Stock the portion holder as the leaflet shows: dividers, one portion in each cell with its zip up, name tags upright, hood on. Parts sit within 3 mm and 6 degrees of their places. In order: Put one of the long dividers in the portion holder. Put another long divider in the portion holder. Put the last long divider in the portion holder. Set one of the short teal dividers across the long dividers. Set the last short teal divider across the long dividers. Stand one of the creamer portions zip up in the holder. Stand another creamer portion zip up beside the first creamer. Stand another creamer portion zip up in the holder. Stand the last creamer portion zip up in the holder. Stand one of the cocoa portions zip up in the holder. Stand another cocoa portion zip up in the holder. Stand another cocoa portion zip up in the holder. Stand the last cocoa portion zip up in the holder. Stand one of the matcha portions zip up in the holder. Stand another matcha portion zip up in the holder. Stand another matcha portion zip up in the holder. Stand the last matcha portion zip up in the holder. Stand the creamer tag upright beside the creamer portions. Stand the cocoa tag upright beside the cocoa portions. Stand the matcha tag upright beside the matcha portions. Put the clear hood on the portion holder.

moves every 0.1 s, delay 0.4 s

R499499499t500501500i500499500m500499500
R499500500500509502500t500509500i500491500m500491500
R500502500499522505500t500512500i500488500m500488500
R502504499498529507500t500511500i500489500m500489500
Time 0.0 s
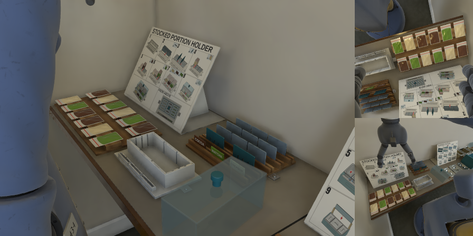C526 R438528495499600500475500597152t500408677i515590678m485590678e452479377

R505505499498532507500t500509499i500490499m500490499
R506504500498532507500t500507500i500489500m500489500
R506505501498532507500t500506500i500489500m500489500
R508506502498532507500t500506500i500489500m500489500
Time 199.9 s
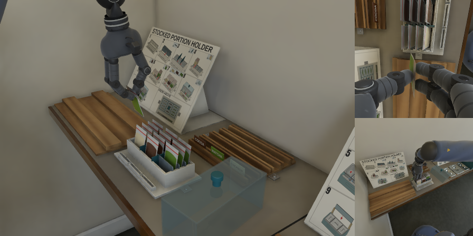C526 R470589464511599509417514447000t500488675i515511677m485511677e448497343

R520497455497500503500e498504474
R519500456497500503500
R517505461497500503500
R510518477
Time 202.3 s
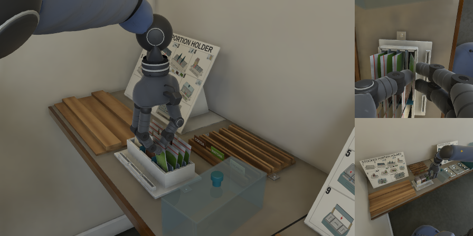C526 R488609425501600500416501446000t500488675i515511677m485511677e458510318

hold
hold
hold
hold
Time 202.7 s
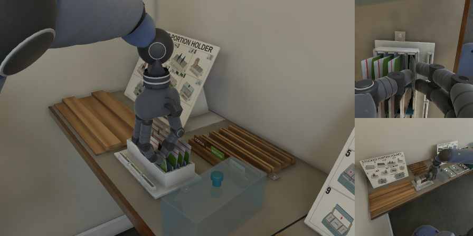C526 R488613425501600500416501446000t500488675i515511677m485511677e459511318

R499498501
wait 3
R498499500t500502499i500498499m500498499
R498497499501500498500t500499500i500499500m500499500
R498491499507499488500t500498500i500502500m500502500
R498485500513499479500t500498500i500503500m500503500
R501485503515500477500t500498500i500503500m500503500e500518456
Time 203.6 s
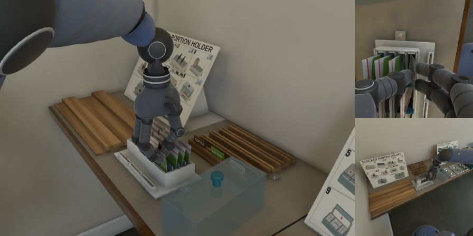C526 R489613425501600500416501446000t500488675i515511677m485511677e459511318

R507490507513500481500i500503500m500503500e507521469
R508496506507500489500t500498500i500503500e507514485
R505497504t500498501i500503501m500502501e503506495
R501497502m500502501
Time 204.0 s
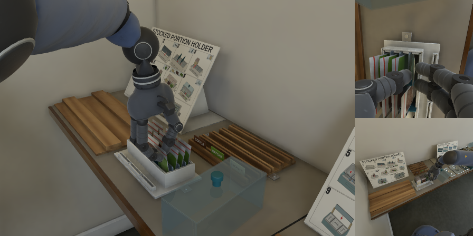C526 R489609425521597513419525447005t500485676i515512677m485513677e457514304

R499495501499500501500
R500488501495500508500t500499500
R504482502491500514500
R520487504491500514500e500486530
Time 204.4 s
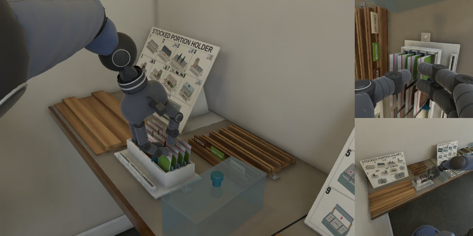C526 R492607428534592522423540450010t500483676i515516678m485515678e458517301

R538494504493500510500e503490531
R547498503495500508500e508497532
R547499502495500508500e511500535
R546499502495500507500e511500540
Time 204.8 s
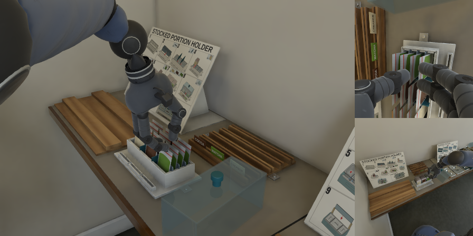C526 R494603428521597514419525447012t500482676i515516678m485516678e458512310

R546500503495500506500e511502545
R544507503495500506500e513506547
R541516503495500506500e516511548
R535527502495500505500e519517544
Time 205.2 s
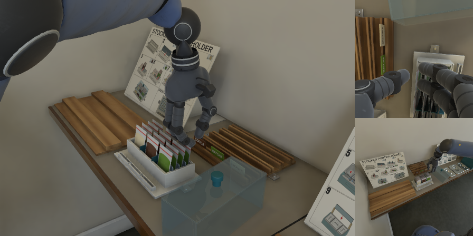C526 R514602429507600506417509445012t500482676i515516678m485516678e461511325

R528532502496500504500e519520536
R515521501498500502500
hold
R497497500500500499500
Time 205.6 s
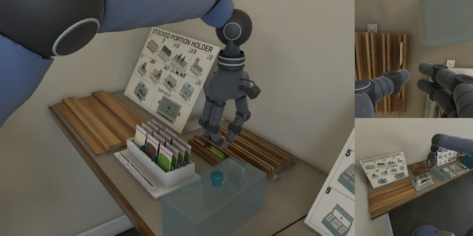C526 R533608430496600498416496445012t500482676i515516678m485516678e467515345

hold
R499501501
R496508501
R493514501
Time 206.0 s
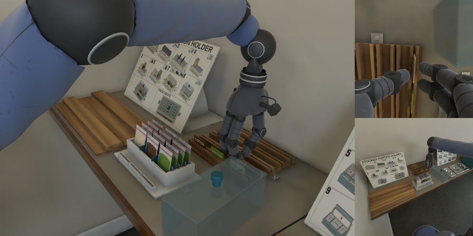C526 R539615430493600496417492445012t500482676i515516678m485516678e470518350

R495516501
R497513501t500504500i500496500m500496500
R498509501i500495500m500495500
R499505500t500505500i500495500m500495500
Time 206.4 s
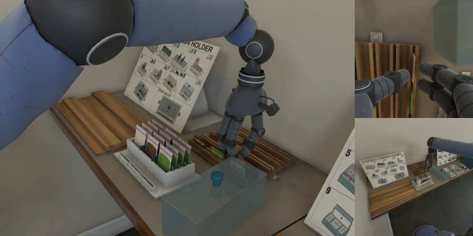C526 R537618430493600495417492445012t500482676i515516678m485516678e471519349

R499502500t500505500i500495500m500495500
Rt500504500i500495500m500495500
Rt500499500i500498500m500498500
Rt500504498i500496498m500496498
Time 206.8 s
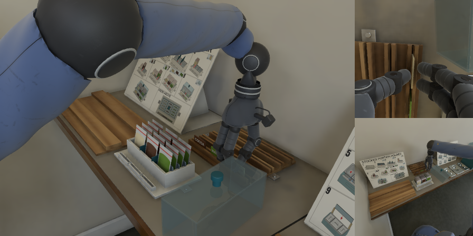C526 R537624431493600495417492445006t500485676i515513678m485513678e473522347

R499497500t500510495i500493496m500493496
R499485501t500515493i500491495m500490495
R498471502m500491496
R488463504501500498500i500491496
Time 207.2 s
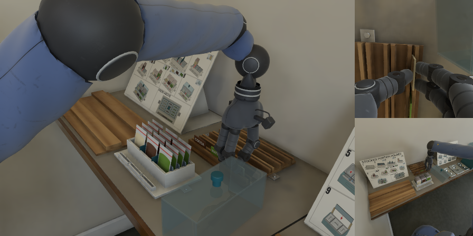C526 R537624431493600496417492445001t500486677i515510679m485510679e473522347

R477464506502500496500e484482489
R465466506503500494500
R456470508503500493500
R450477511503500494500
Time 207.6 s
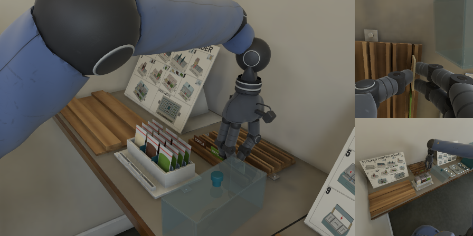C526 R536616431494600496417492445000t500489676i515509677m485509677e470517347

R447484513502500494500
R446492513501500494500e488490486
R445497513500499494500
R444498513499499495500
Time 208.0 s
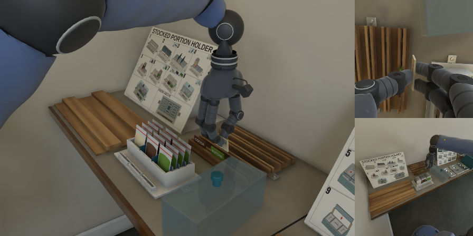C526 R521603434503600500416503445000t500489676i515509677m485509677e462510335

R444499513499500495500
R445499513499500495500e488489506
R445499513499499494500e486487509
R445499513499499494500e486487512
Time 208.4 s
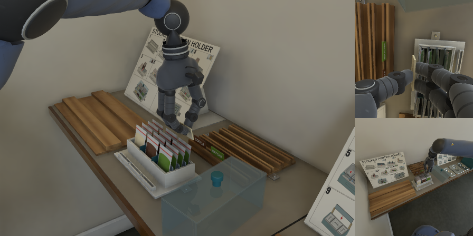C526 R498600440514599502418512445000t500489676i515509677m485509677e456505332

R447504513499500495500e488489516
R462519509500500497500e498497515
R478533505500500499500
R491542502
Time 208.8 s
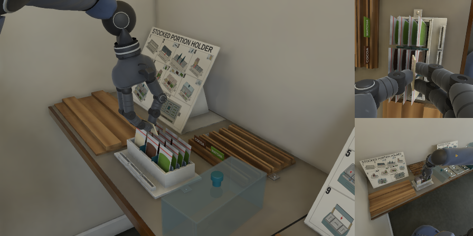C526 R474600445524597501420520444000t500489676i515509677m485509677e449499336

R497542501
R498525500e513511506
R498507500
hold
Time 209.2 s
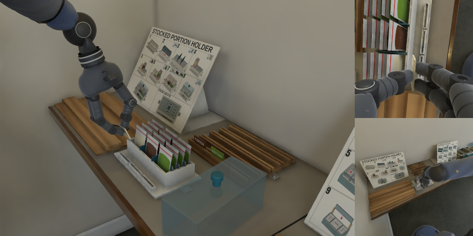C526 R460610448528596500421524444000t500489676i515509677m485509677e451500343

hold
R497500500t500512495i500492497
R494501500t500510496i500493498m500493497
R495504501t500508497i500495498m500494498
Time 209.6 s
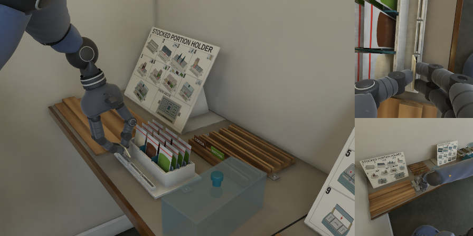C526 R460620448528596500420523444000t500489676i515509677m485509677e454502345

R498506502t500507497i500495498m500495498
R499505503
R498502504501499500500t500506497i500496498m500496498
R499501503503499501500t500506498
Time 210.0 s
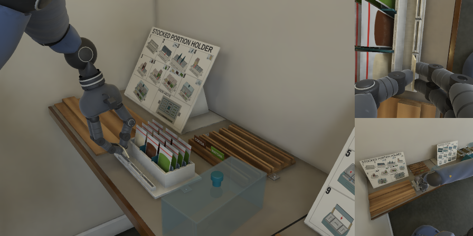C526 R459621448528596501420523444000t500489676i515509678m485509677e455503345

R503501501505500503500i500497499
R506502500508500505500t500505498
R507502499509500506500
R504500499506500504500
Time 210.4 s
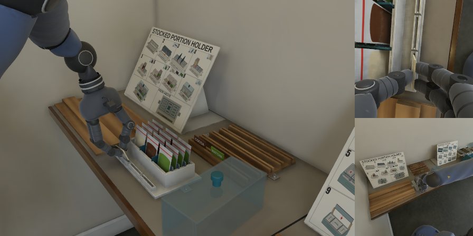C526 R459623449527596502421524444000t500489676i515509677m485510678e456504345

R500498500503500502500
hold
hold
Rt500504498i500497499m500497499
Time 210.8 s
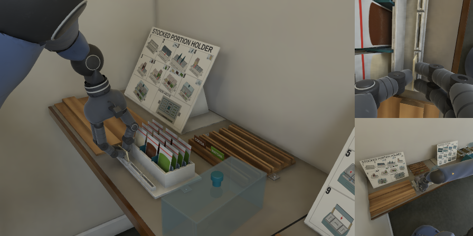C526 R461624449520597512419523446000t500488676i515510678m485510678e463511334

Rt500501500i500499500m500499500
Rt500499500i500501500m500501500
Rt500498500i500502500m500502500
Rt500497500i500504500m500504500
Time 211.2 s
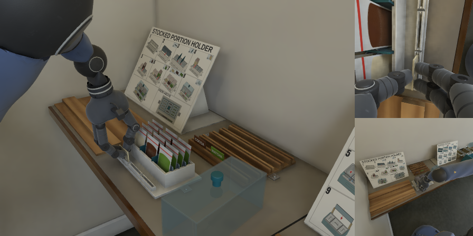C526 R461624449519597513419523447000t500488676i515510678m485510678e463511333

Rt500497500i500504500m500504500
Rt500497500
Rt500496500
hold
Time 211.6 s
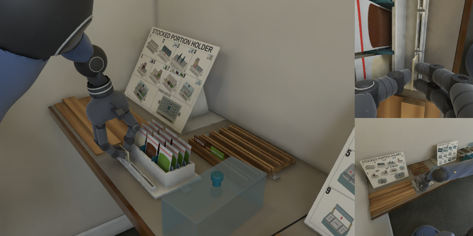C526 R461624449519597513419523447003t500486677i515511678m485512678e463511333

Rt500496500
hold
R499498501t500496501
R499494501e497497499
R499481501t500496502e491492495
R499466501t500496502e487489491
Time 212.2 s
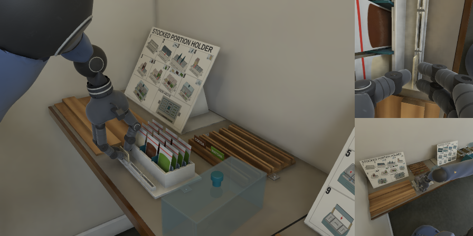C526 R461624449519597513419523447009t500484675i515515678m485515678e463511333

R499456500t500500501i500501500m500501500e484487490
R502456501t500502500e484487492
R518471506498500502500e494495502
R536489510496500505500i500501500m500501500e506503514
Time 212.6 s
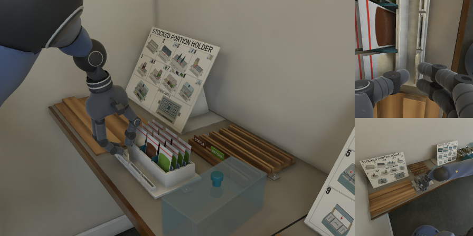C526 R461616449519597513419523447012t500480677i515515678m485515678e459508331

R546499513496500506500e511507520
R546500512496500505500e510506523
R544499511496500505500e509506525
R544499512496500505500e508505529
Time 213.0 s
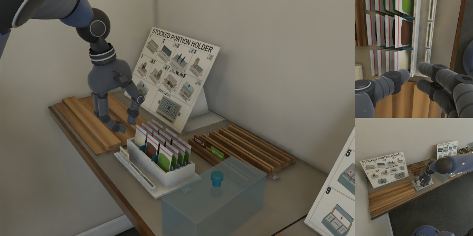C526 R469604451515598511418519446012t500482677i515516678m485516678e456505332

R545500512496500504500e507505533
R544502512496500504500e507506536
R543507511497500505500e508510538
R541515510496500505500
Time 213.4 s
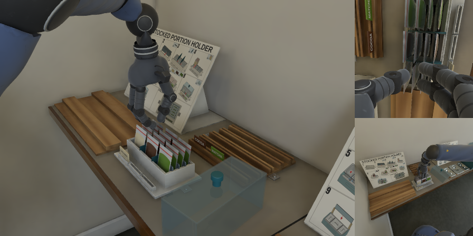C526 R489604456506600505417507445012t500482677i515516678m485516678e460507343

R537524510496500504500
R531527510497500504500
R518518505
hold
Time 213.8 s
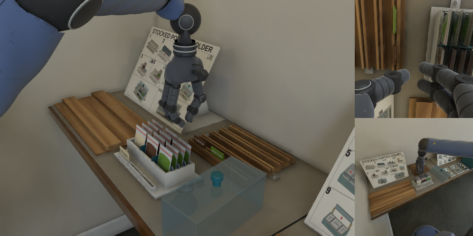C526 R508608461497600499417497445012t500482677i515516678m485516678e462511360

hold
hold
hold
R499500501499500500500
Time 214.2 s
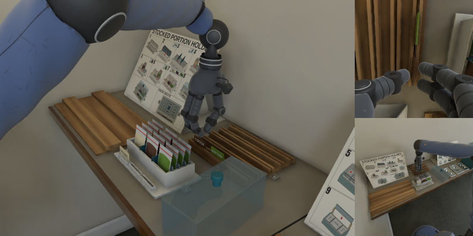C526 R517616463492600496417491445012t500482677i515516678m485516678e466516369

R498504501
R496512501
R496517500
R497516500
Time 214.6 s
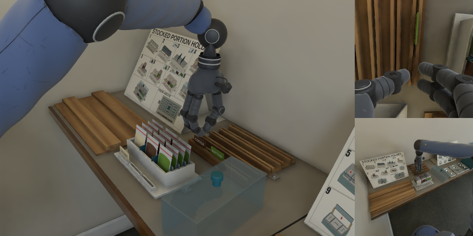C526 R517616463493600496417492445012t500482677i515516678m485516678e466516370

R499511501t500506500i500495500m500495500
R499507500
R498504500t500506500i500495500m500495500
Rt500506500i500495500m500495500
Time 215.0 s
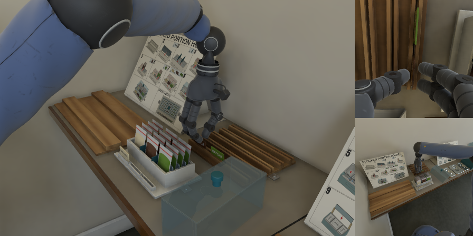C526 R516622463493600495417492445012t500482677i515516678m485516678e469519369

Ri500495500m500495500
Rt500502499i500499499m500499499
Rt500506496i500496497m500496497
R500492500t500512494i500492496m500492496
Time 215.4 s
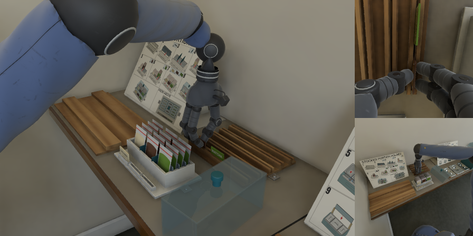C526 R516625463493600495417492445001t500488677i515512678m485512678e470520369

R500479501t500515492i500489495m500489495
R497469500500500499500t500514494e487485504
R491465496501500498500e485482495
R483465490502500496500t500513494
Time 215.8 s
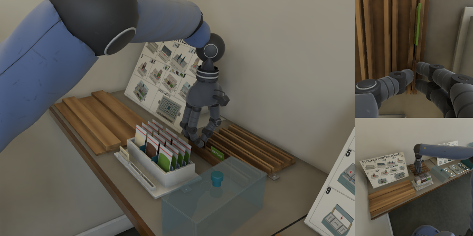C526 R516624463493600495417492445000t500490676i515511678m485511678e469520369

R474466484504500494500
R466470479504500492500
R460478476502500491500
R458487476501500492500e487487459
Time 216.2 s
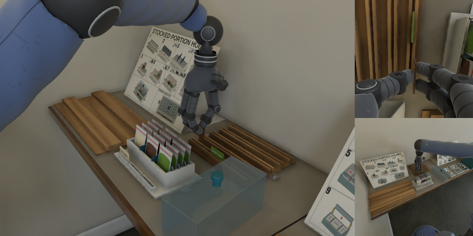C526 R513610461496600497417495445000t500490676i515511677m485511677e463512364

R457494476500499492500e486489464
R456498474499499492500e487491468
R455499474498500493500e487492472
R456500474498500493500e486492475
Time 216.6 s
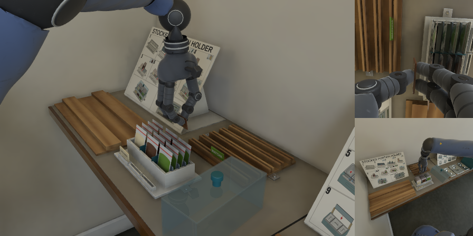C526 R498601451509600502417509445000t500490676i515511677m485511677e458505343

R457503475498500492500e485492478
R465512480499500494500e493497485
R480527489e507506495
R492537496e517513503
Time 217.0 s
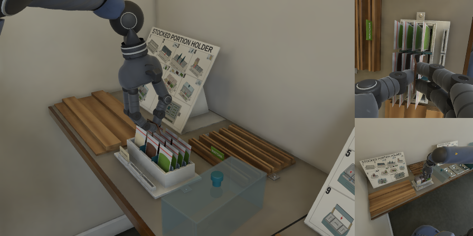C526 R479601440522597501419519444000t500490676i515511677m485511677e451501330

R498541499499500501500e520515507
R498530500
R498513500
hold
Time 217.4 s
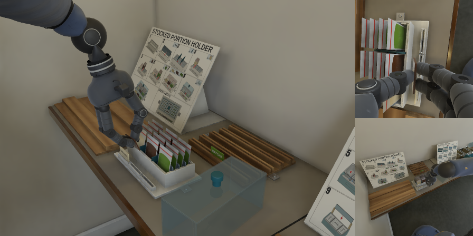C526 R470611434528596500420524444000t500490676i515511677m485511677e451502327

hold
hold
R497500499t500511495i500491497m500492497
R496501498501499500500t500509496i500493497m500493497
